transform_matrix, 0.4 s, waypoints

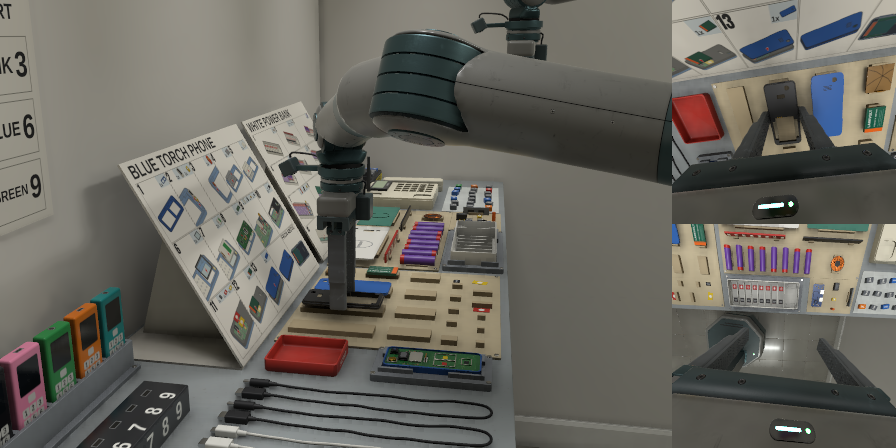R 451 -435 233, 0 0 -100, 0 -100 0, 128. L 671 16 27, 0 0 -100, 10 -99 0, 55. Base. Camera 358 997 412, 30 -92 -26, -95 -31 -1
right matrix: 1.000 0.000 -0.002 0.451 0.000 -1.000 0.002 -0.435 -0.002 -0.002 -1.000 0.233; gripper: 0.128
left matrix: 0.995 0.100 -0.001 0.671 0.100 -0.995 0.004 0.016 0.000 -0.004 -1.000 0.027; gripper: 0.055
base: 0.000 0.000 0.000

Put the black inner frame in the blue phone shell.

right matrix: 1.000 0.000 -0.002 0.451 0.000 -1.000 0.003 -0.435 -0.002 -0.003 -1.000 0.233
left matrix: 0.995 0.101 0.001 0.562 0.101 -0.995 0.003 0.118 0.001 -0.003 -1.000 0.058; gripper: 0.053
